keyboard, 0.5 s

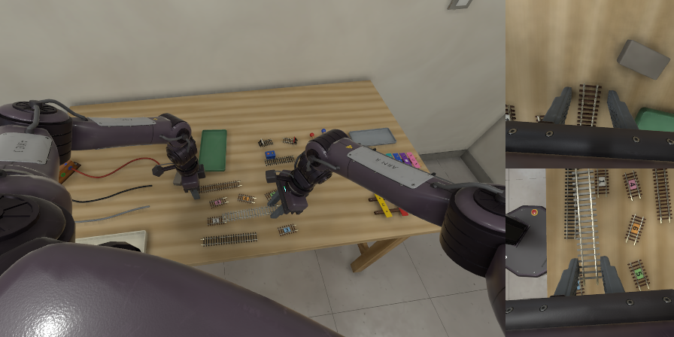R 61 679 334, -42 90 -8, -19 0 98, 29. L -195 761 451, 1 100 0, -19 0 98, 50. Camera 774, 0 82 58, 100 0 0

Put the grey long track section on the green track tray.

R> x29 L> d1 r17 s1
